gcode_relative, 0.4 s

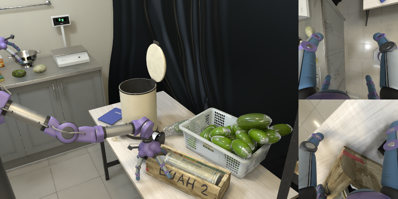R 598 -701 752, 0 -17 -99, 97 -22 4, 195, tips 0 -109 179, 144 0 159, -1 113 178, -146 -2 158. L 431 401 1232, 37 13 -92, 31 -95 -2, 195, tips 0 110 179, 110 0 179, 0 -110 179, -110 0 179. Camera -307 -1477 1812, 67 58 -46, 64 -77 -4

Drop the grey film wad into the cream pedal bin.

T1 G91 G1 X0.6 Y0.0 Z-1.2 A0.0 B0.0 C0.0 S184.6
T1 M100 (middle) 0.4 -2.3 0.1
T1 M100 (ring) 1.3 0.6 1.4
T2 G91 G1 X-0.1 Y0.1 Z0.0
